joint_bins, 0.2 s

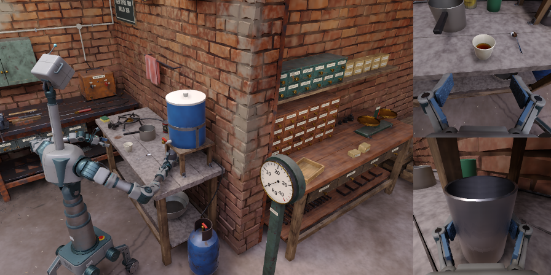R joints 42 46 -45 82 -28 -2 -97, 714 -283 59, 93 36 -8, 36 -93 1, 76. L joints 36 69 -36 125 53 -39 -157, 537 243 120, 74 -45 -50, -52 -85 -1, 96. Torso joints 283. Base. Camera -798 -1581 1313, 74 48 -48, 54 -84 -1

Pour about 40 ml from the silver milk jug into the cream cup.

128 128 128 128 128 128 128 181 128 128 128 128 128 128 128 255 128 128 128 128
